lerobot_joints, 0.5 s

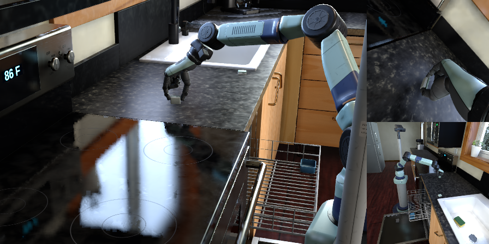R joints -41 52 45 62 -5 50 -49, 242 662 941, -2 3 -100, -44 90 3, 17, tips 15 24 124, 15 68 125, 6 45 64, -10 42 57, -21 41 52. Camera -1157 -119 1469, 82 44 -36, 47 -88 1
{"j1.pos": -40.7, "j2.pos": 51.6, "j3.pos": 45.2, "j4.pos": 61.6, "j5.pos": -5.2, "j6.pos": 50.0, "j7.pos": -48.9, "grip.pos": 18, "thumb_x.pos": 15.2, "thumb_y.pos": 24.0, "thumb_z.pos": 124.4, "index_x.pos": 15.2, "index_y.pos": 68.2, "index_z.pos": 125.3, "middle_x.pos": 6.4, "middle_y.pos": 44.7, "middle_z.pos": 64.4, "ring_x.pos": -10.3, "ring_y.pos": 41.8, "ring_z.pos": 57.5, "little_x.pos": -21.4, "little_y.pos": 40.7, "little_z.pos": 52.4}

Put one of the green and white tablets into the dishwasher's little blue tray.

{"j1.pos": -43.9, "j2.pos": 39.9, "j3.pos": 38.2, "j4.pos": 79.8, "j5.pos": -14.6, "j6.pos": 25.4, "j7.pos": -46.9, "grip.pos": 3, "thumb_x.pos": 15.2, "thumb_y.pos": 31.3, "thumb_z.pos": 122.5, "index_x.pos": 16.1, "index_y.pos": 60.4, "index_z.pos": 123.7, "middle_x.pos": 6.5, "middle_y.pos": 44.8, "middle_z.pos": 64.4, "ring_x.pos": -10.1, "ring_y.pos": 41.8, "ring_z.pos": 57.7, "little_x.pos": -21.0, "little_y.pos": 40.7, "little_z.pos": 52.4}
